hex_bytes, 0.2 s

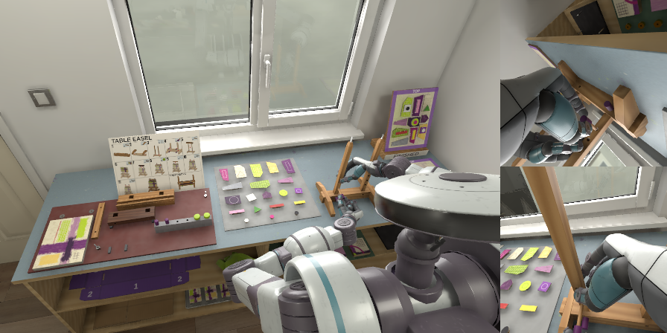R 453 965 1014, -64 77 -4, -7 -1 100, 12, tips 24 41 153, 34 73 155, 6 72 154. L 453 1025 934, -15 1 99, -90 -41 -13, 2, tips 22 -42 153, 24 -73 155, 9 -56 79. Base. Camera 1112, 1 67 75, 100 -2 0

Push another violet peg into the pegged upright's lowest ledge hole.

800800800800800800FFF80080080080080080080080080080880280E800800800FFF800800800800800800800800800800800800
